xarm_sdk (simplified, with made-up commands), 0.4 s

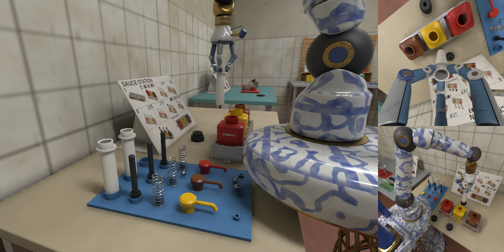R 365 -290 301, 1 0 -100, 84 54 1, 27, tips 0 -21 146, 19 11 146, -19 11 146. Base. Camera 186 525 314, 35 -89 -29, -93 -36 -2
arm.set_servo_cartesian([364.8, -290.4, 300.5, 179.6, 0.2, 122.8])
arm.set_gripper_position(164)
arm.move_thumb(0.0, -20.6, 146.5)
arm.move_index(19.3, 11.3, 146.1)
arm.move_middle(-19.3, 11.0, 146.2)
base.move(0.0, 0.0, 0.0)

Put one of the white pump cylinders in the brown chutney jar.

arm.set_servo_cartesian([313.5, -383.7, 314.8, 180.3, 0.2, 122.8])
arm.set_gripper_position(75)
arm.move_thumb(0.0, -11.2, 142.6)
arm.move_index(6.3, 4.3, 140.1)
arm.move_middle(-6.2, 4.1, 140.2)
